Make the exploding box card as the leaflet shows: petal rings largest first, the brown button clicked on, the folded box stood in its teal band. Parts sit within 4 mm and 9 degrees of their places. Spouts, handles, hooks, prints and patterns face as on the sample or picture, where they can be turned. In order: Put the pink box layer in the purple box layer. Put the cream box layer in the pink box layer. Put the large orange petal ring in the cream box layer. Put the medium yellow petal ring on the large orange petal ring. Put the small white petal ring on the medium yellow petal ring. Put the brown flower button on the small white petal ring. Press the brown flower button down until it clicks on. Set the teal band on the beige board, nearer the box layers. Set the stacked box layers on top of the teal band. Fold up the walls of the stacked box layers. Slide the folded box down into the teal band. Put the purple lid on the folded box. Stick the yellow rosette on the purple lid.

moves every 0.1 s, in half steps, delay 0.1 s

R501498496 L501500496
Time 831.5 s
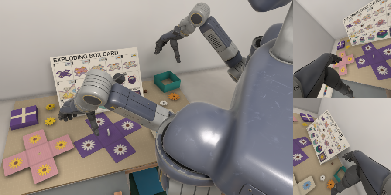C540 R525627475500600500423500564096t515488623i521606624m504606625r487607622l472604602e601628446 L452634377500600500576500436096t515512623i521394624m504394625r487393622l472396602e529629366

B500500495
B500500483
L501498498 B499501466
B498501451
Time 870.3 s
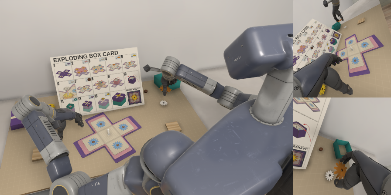C540 R526678480500600500512499599059t515510624i524583625m507584625r490541565l478539559e594658438 L425678408500600501441500420092t515507625i521399625m504400625r487399621l472401605e449658333

R448476454498464501500
R447486452501464502500
R449492452501462502500e485494500
R449498452500462500500
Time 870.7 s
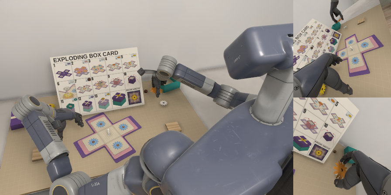C540 R514673470500600500485500599059t515510624i524583625m506584625r490541565l478539559e589656438 L425678408500600501441501420092t515507625i521399625m504400625r487399621l472401605e449658333

R450500454500464500500
R447500452499464502500
R448498454499464502500
R449498452500464500500
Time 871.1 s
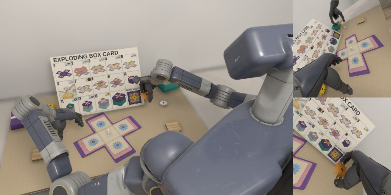C540 R503673461500600500461500592059t515510624i524583625m506584625r490541565l478539559e585655438 L425678407500600501441501420092t515507625i521399625m504400625r487399621l472401605e449658333

R450498454500464500500e479490498
R450500454500462500500e479488498
R450498454501462502500e476490494
R449498452499464502500
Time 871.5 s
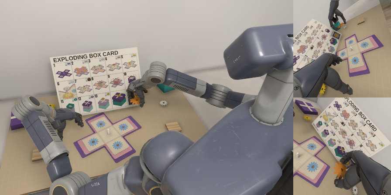C540 R490673450501600500434500575059t515510624i524583625m506584625r490541565l478539559e580653437 L425678407500600501441501420092t515507625i521399625m504400625r487399621l472401605e449658333

R449500452498464501500
R449500452500464500500
R448500454501464502500
R448504454501464502500
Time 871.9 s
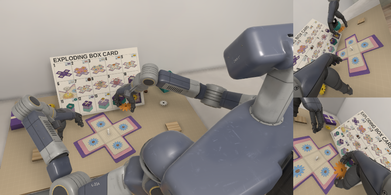C540 R478673440501600500416501554059t515510624i524583625m506584625r490541565l478539559e573651434 L425678407500600501441500420092t515507625i521399625m504400625r487399621l472401605e449658333

R450512454501464502500
R451522451500464500500
R452536455498466501500e470496481
R458544460499468502500
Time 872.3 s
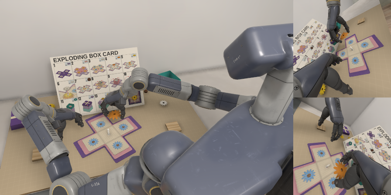C540 R466677429501600500404501529059t515510624i524583625m506584625r490541565l478539559e566650430 L425678407500600501441500420092t515507625i521399625m504400625r487399621l472401605e449658333

R472544474501478502500
R488540485501488502500
R496526495
R501514498
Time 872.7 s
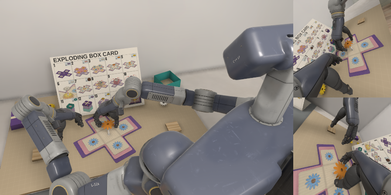C540 R460687424500600500401500515059t515510624i524583625m506584625r490541565l478539559e562652427 L425678407500600501441501420092t515507625i521399625m504400625r487399621l472401605e449658333

hold
hold
hold
R504500499
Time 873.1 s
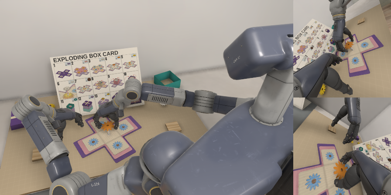C540 R460688424500600500401500515059t515510624i524583625m506584625r490541565l478539559e562653426 L425678407500600501441501420092t515507625i521399625m504400625r487399621l472401605e449658333

hold
hold
hold
hold
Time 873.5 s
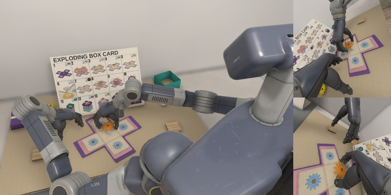C540 R460688424500600500401500515059t515510624i524583625m506584625r490541565l478539559e563653426 L425678407500600501441501420092t515507625i521399625m504400625r487399621l472401605e449658333

hold
R504496499
hold
hold
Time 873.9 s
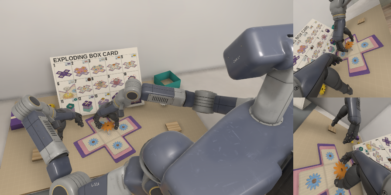C540 R460688424500600500401500515059t515510624i524583625m506584625r490541565l478539559e563653426 L425678407500600501441501420092t515507625i521399625m504400625r487399621l472401605e449658333

hold
hold
hold
hold
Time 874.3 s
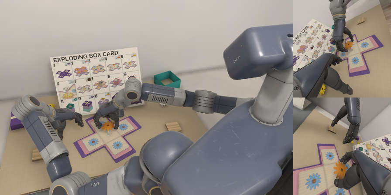C540 R460688424500600500401500515059t515510624i524583625m506584625r490541565l478539559e563653426 L425678407500600501441501420092t515507625i521399625m504400625r487399621l472401605e449658333

hold
hold
R502506501500502500500
R501512502500504500500
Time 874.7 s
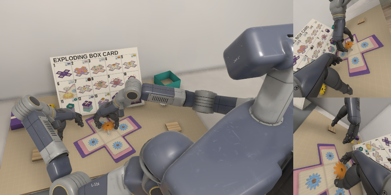C540 R460688424500600500401500515059t515510624i524583625m506584625r490541565l478539559e563653426 L425678407500600501441501420092t515507625i521399625m504400625r487399621l472401605e449658333

R502518499
R501518498
R502520499
R502520499
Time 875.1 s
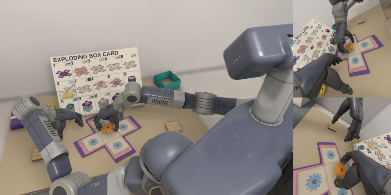C540 R460692425500600499401500517059t515510624i524583625m506584625r490541565l478539559e563654426 L425678407500600501441501420092t515507625i521399625m504400625r487399621l472401605e449658333

R504520499
R504518499
R504516501
R502514499
